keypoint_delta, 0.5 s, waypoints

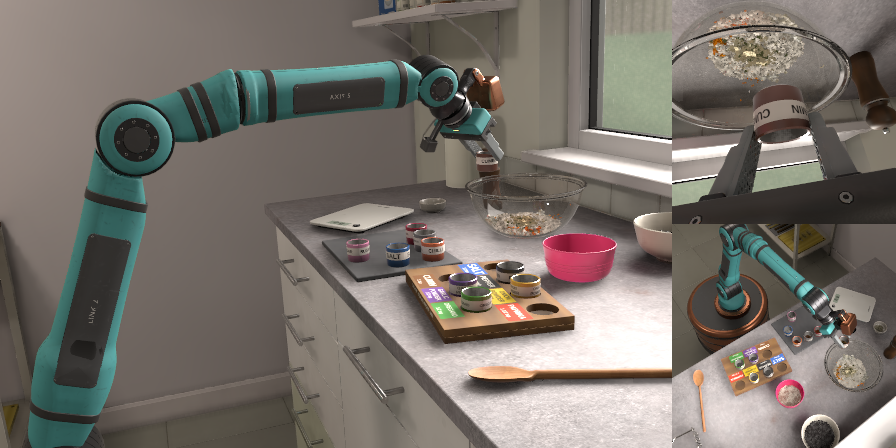R 298 226 1390, 56 71 43, -61 0 79, 44. Camera 410, -2 25 97, 100 7 0

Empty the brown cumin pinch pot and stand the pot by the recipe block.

R507499499496499506506500493
